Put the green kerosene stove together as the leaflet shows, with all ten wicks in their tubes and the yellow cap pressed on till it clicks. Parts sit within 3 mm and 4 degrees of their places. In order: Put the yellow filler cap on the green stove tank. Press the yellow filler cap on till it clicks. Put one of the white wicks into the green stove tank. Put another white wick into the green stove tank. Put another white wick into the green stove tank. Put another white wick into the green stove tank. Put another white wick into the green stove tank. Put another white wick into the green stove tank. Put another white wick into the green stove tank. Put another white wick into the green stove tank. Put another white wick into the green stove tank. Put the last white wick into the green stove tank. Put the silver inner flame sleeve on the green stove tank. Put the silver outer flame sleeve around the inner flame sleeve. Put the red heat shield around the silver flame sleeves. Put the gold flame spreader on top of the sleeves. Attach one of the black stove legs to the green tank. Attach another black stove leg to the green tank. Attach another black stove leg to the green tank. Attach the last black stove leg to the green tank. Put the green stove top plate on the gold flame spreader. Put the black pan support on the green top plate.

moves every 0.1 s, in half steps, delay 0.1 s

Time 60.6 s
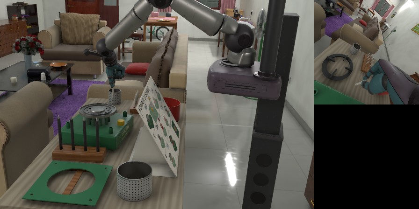C520 R444613628500600504524496597000t515537624i516553626m507544565r490542558l478541552e500507565

R422456374502456500500
R424454374502456500500
R426458378504458498500
R430464386504460500500
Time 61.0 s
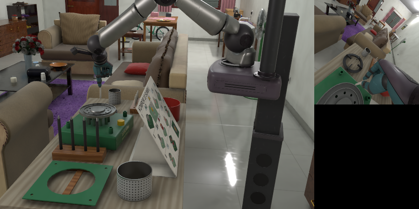C520 R430605606499600506498494600000t515537624i516553626m507544565r490542558l478541552e504504555

R442488402502466500500
R456520424502474500500
R472546450500482500500
R484556474
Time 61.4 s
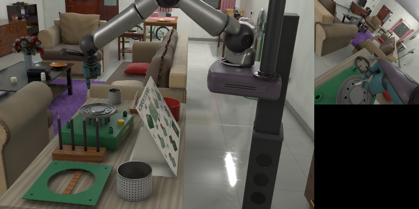C520 R422606593498600507482493598000t515537624i516553626m507544565r490542558l478541552e504507550

R494548490
hold
R504514500
hold
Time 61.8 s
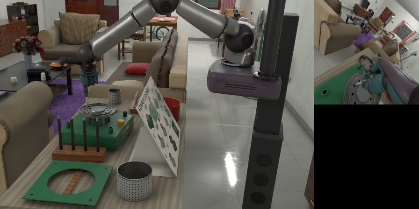C520 R421612591498600507480493598000t515537624i516553626m507544565r490542558l478541552e502511549

hold
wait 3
R502500502498500498500
R500504504496500496500
R500508506496500494500
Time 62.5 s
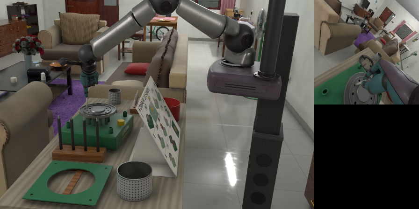C520 R421612591498600506480493598000t515537624i516553626m507544565r490542558l478541552e502511549

R500512506496500494500
R500514504496500496500t502509498m500501499r499500499
R502516502
R502512502
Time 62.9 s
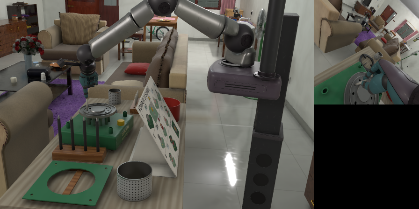C520 R421614592501600504480496598000t515537624i516553626m507544565r490542558l478541552e501513551

hold
hold
hold
hold
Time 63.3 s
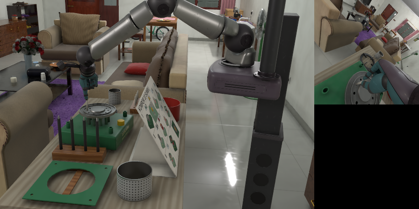C520 R421616592502600504480497598000t515537625i516554626m506545564r490542557l478541552e500514552

R504512502
R506526502500500502500
R506544502
R504556502
R504556502
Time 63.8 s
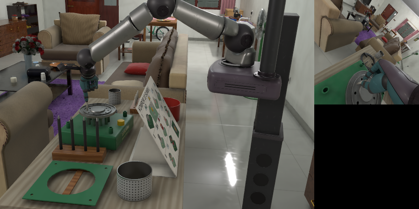C520 R421619592501600504480497598000t515537625i516554626m507545564r490542557l478541552e499516551

R504548502
R504530502
hold
hold
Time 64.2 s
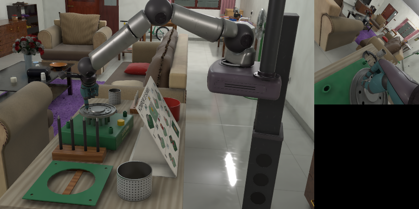C520 R421628592501600504480497598000t515537625i516553626m507545564r490542557l478541552e497522551

hold
hold
Rt501504499i501496499
Rt499500500i500499500
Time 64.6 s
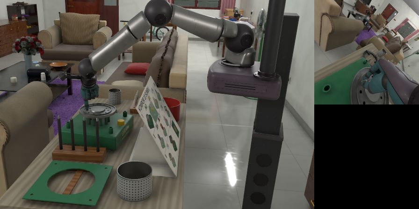C520 R421628592501600504480497598000t516537625i516554626m507545564r490542557l478541552e497522551

Rt500498500i500502500
Rt500496500i499504500
Rt500491500i499512499m500499502r500500502l500500502
R502498500t500491499i498515498m500499505r500500503
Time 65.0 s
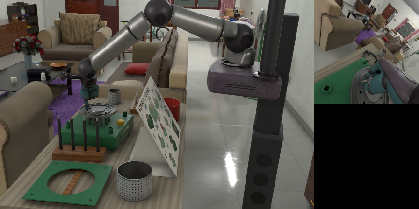C520 R421628592501600504480497598004t515532625i516557627m507545565r490542558l478541552e497522551

Rt500496500i499510498m500500506r500500504l501498505
Rt500501500i500503500r500500504
Ri500498501m500500502r500500502l500500503
Ri500497500m500500502r500500502l500500502
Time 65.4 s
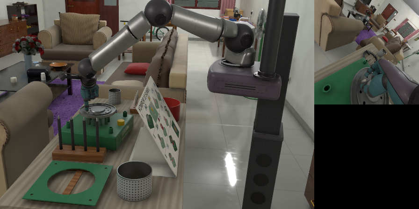C520 R421628592501600504480497598012t515528625i515567626m507545570r490542562l479539557e497522551

Rm500500502r500500502
Rm500500502
R502490502r500499501l501500501
R502472502m500500502
R504446508500498500500r500499501
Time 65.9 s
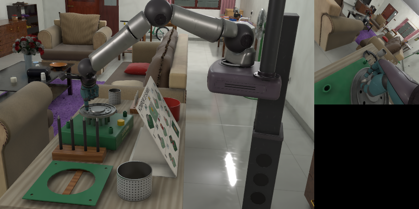C520 R421627592501600504480497598010t515529625i515564625m507544573r490541565l479539559e498521551

R508416516500492500500m499499501
R514408534498482500500r500499501e526416524
R520416556498472500500e530410536
R526442578498462500500
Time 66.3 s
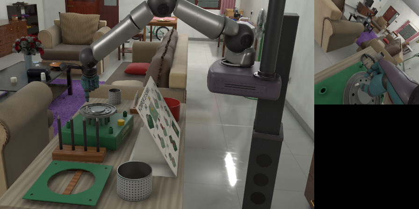C520 R422616594501600503475497597009t515529625i515564625m506543574r490540566l479539559e500513552

R530468590500454500500
R532492598500450500500
R534506598500448500500
R536516600498448500500
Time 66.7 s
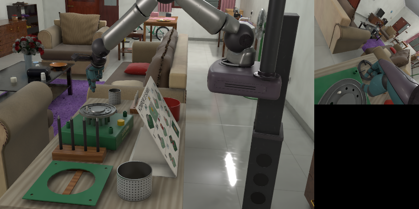C520 R425611608500600503453498588009t515529625i515564625m506543574r490540566l479539559e503502560

R540518598498448500500
R544520598498448500500
R550520594498448500500
R556522592500448502500
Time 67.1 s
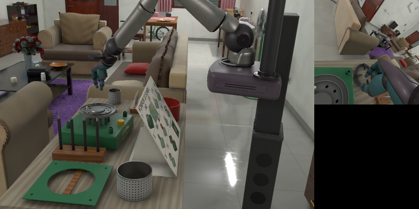C520 R432615625500600502428499569009t515529625i515564625m506543574r490540566l479539559e504497577

R562522590498448502500
R568522588498448500500
R574520586498448500500e552490658
R582520582498448500500e566496660
